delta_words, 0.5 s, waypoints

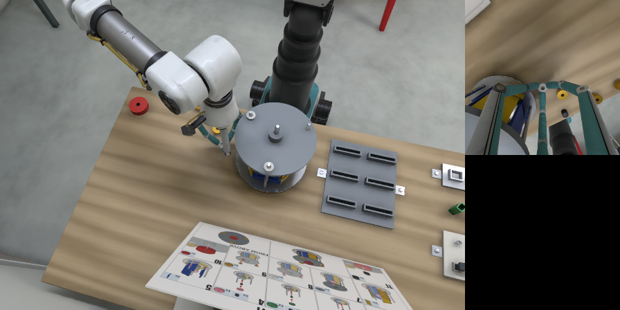R -44 703 349, 0 100 0, -23 0 97, 16, tips 0 -15 199, 13 8 199, -11 7 199. Camera 738, -3 91 41, 100 3 0

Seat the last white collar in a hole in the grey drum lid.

R right 28 up 139 near 2 close 15t500504499i494496498m507498498
